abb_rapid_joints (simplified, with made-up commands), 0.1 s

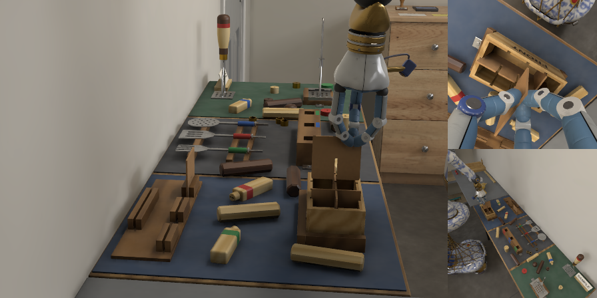R joints 7 10 11 136 -8 31 -81, 378 5 162, 6 -4 -100, -1 100 -4, 0, tips 0 -9 146, 6 4 145, -5 4 145. Torso joints 576. Base. Camera 455 1135 512, 12 -94 -32, -99 -12 0
MoveAbsJ [7.1,9.7,10.6,136.2,-8.3,31.4,-80.5], v10, fine, tool0;
g_MoveTo 0.0;
Set_thumb [0.0,-9.3,145.9];
Set_index [5.8,4.3,144.6];
Set_middle [-5.1,4.0,145.4];
Set_torso [576.0];
Set_base [0.0,0.0,0.0];

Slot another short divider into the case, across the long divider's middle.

MoveAbsJ [6.8,10.5,10.2,136.6,-9.4,29.9,-79.5], v40, fine, tool0;
g_MoveTo 7.7;
Set_thumb [0.0,7.3,135.9];
Set_index [-11.7,-6.9,131.9];
Set_middle [10.9,-10.0,132.4];
Set_base [-0.1,0.0,0.0];
